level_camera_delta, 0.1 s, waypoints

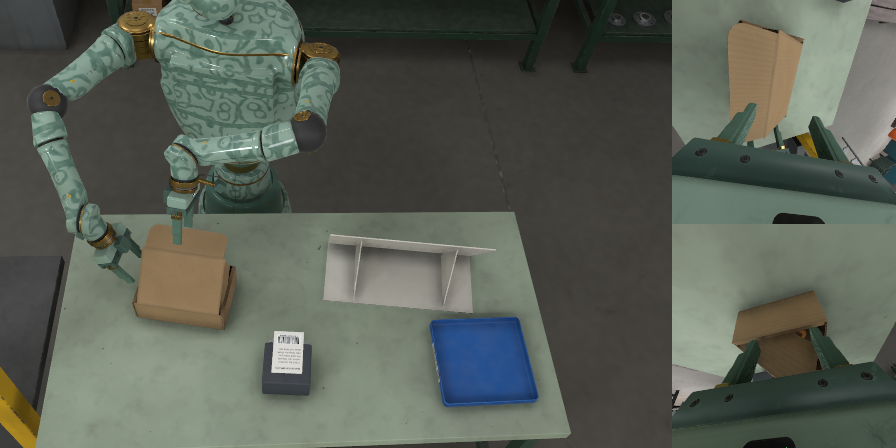R -419 1587 961, 46 89 -9, 18 1 98, 70. L -277 1428 972, -7 91 -40, -15 -41 -90, 74. Base. Camera 1699, 6 81 58, 100 -7 0

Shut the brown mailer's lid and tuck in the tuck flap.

R510520490500497500500 L500530510500501500500 B500499500
